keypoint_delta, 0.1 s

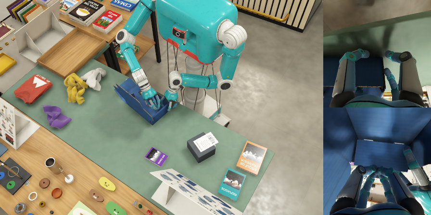R -150 1410 969, 38 76 -52, 92 -35 16, 5, tips 0 -9 124, 0 0 120, 0 9 125, -8 0 124. L -81 1474 1022, -25 94 -22, 97 24 -4, 51, tips 0 32 123, 32 0 123, 0 -33 123, -32 0 123. Base. Camera 1501, -7 82 57, 100 8 0

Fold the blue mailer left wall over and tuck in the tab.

R499490501504500502496503501t500510496i494500498m500484492r513500492 L500500500496499500505501500t500499500i500500500m500501500r500500500 B500500500
